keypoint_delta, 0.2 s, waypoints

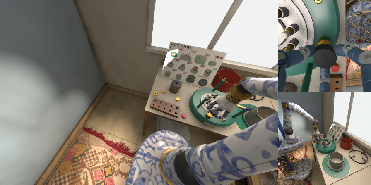R 462 587 273, 1 100 -1, -84 0 -55, 33, tips 0 -25 147, 22 12 146, -20 12 146. Base. Camera 1520, 0 81 58, 100 0 0

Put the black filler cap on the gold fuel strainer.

R498520500490499493515499509t500514495i484489492m515491493
